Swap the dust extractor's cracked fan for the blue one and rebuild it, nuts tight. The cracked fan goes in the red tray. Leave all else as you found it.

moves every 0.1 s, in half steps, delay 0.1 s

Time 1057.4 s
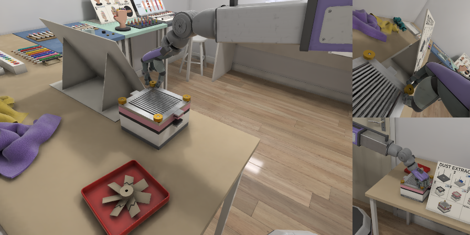C535 R483583421500600500415500553022t515527622i524564623m506563624r491532578l482532570e529529395

Rt500508498i499497499m500494498r500499499l500500499
Rt501516495i499493498m500490496r500499496l501499497
Rt502522492i498489497m500487495l502499496
R504498500500504500500t502518494i498490498m500489496r500499496l502499496
R504498500500538500500t501513496i499493499m500491497r500499496l502500496
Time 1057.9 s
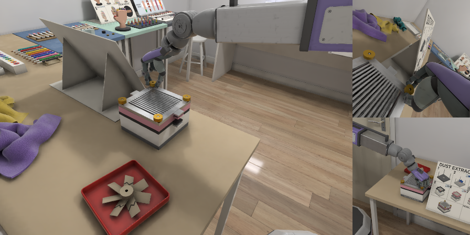C535 R483583421500600500415500553018t515529621i524562623m506562623r491531575l483531567e529529395

R503498498499576498500t501515495i499491498m499490496r500499496l501499496
R502498499499598498500t502517494i498490497m499488495r500499496l501499496
R502498499502604499500t503519493i498489497m499486494r500499496l501499496
R503498498502606499500m499487494r500499496
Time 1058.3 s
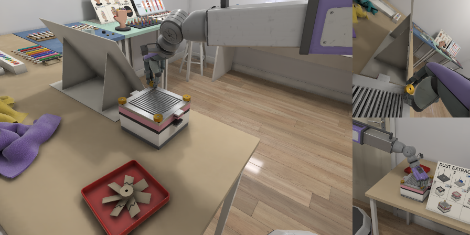C535 R483583421500600499455501590018t515530621i524562623m506563623r492530571l484530562e522528387

R503498498502604499500r500499496l500500498
R503498498502572499500r500499496
R502498499502532499500
Rm500488495r500500496l500501499
